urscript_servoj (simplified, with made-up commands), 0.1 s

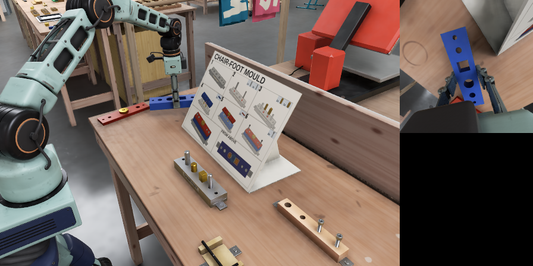R joints -38 55 -10 60 9 65 53, 577 348 947, 1 0 -100, -43 -90 0, 53. Torso joints 393. Base. Camera 82 -696 1506, 42 74 -53, 86 -52 -4
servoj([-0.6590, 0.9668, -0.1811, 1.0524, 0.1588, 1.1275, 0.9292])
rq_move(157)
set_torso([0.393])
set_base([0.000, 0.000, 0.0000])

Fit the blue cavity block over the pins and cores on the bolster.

servoj([-0.7513, 0.8496, -0.2037, 1.2336, 0.1672, 1.0692, 1.0662])
rq_move(174)
set_base([0.000, 0.000, -0.0004])
